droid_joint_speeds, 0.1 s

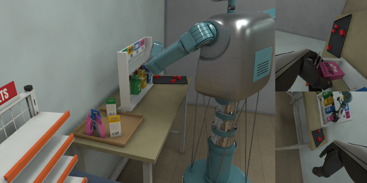R joints 39 101 -81 120 -37 -6 71, 358 -438 152, 44 -28 -85, 59 80 4, 24, tips 15 20 124, 15 74 126, 6 43 74. L joints 54 18 -56 85 29 -59 -16, 601 65 176, 44 26 -86, -50 86 0, 65, tips 16 -6 125, 24 -87 126, 7 -87 126. Torso joints 375. Base. Camera -626 1159 703, 72 -57 -40, -63 -78 -4

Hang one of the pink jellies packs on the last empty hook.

[0.00, 0.00, 0.00, 0.00, 0.00, 0.00, 0.00, 0.75, 0.000, 0.000, 0.000, 0.000, 0.000, 0.000, 0.000, 0.000, 0.000, 0.00, 0.00, 0.00, 0.00, 0.00, 0.00, 0.00, 0.26, -0.011, 0.001, 0.000, 0.000, 0.000, 0.000, 0.001, -0.010, 0.000, 0.000, 0.000, 0.000, 0.00]
